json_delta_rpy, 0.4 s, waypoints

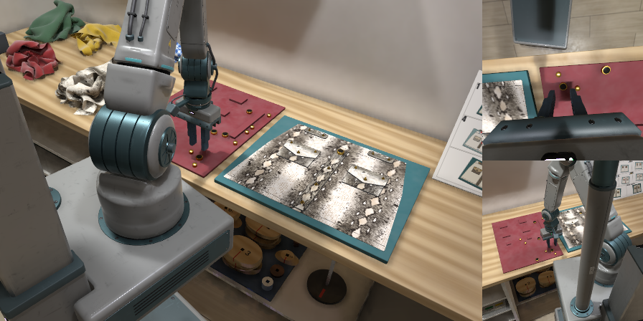R 357 193 66, 0 0 -100, -19 98 0, 29. Base. Camera -211 -485 712, 58 53 -62, 70 -72 4

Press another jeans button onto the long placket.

{"arm": {"position": {"x": 0.9, "y": 1.2, "z": -17.3}, "rotation": {"roll": 0.0, "pitch": -0.1, "yaw": 0.0}}, "base": {"forward": -0.1, "left": 0.0, "turn_left": 0.0}}
